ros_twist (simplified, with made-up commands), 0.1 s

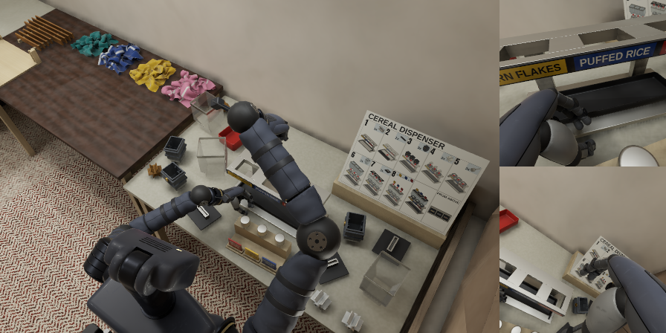R 536 18 525, 0 0 -100, 100 -8 0, 85, tips 15 -3 124, 24 97 126, 6 98 125, -10 40 66, -21 39 60. L 562 133 61, 8 -51 -85, -100 -6 -6, 21, tips 15 -29 124, 23 -64 125, 6 -65 125, -10 -40 66, -22 -39 60. Base. Camera -66 -384 1337, 49 38 -78, 57 -82 -5

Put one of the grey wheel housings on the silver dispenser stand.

right_twist: {linear: {x: 0.081, y: -0.129, z: -0.160}, angular: {x: 0.00, y: -0.01, z: -0.58}}
right_gripper: {position: 0.077}
right_thumb: {thumb_x: 0.000, thumb_y: 0.000, thumb_z: 0.000}
right_index: {index_x: 0.000, index_y: 0.000, index_z: 0.000}
right_middle: {middle_x: 0.000, middle_y: -0.019, middle_z: 0.000}
right_ring: {ring_x: 0.000, ring_y: 0.000, ring_z: 0.000}
right_little: {little_x: 0.000, little_y: 0.000, little_z: 0.000}
left_twist: {linear: {x: -0.053, y: 0.207, z: 0.037}, angular: {x: 0.17, y: 0.00, z: 0.16}}
left_gripper: {position: 0.021}
left_thumb: {thumb_x: 0.000, thumb_y: 0.000, thumb_z: 0.000}
left_index: {index_x: 0.000, index_y: 0.000, index_z: 0.000}
left_middle: {middle_x: 0.000, middle_y: 0.000, middle_z: 0.000}
left_ring: {ring_x: 0.000, ring_y: 0.000, ring_z: 0.000}
left_little: {little_x: 0.000, little_y: 0.000, little_z: 0.000}
cmd_vel: {linear: {x: 0.000, y: 0.000}, angular: {z: 0.00}}
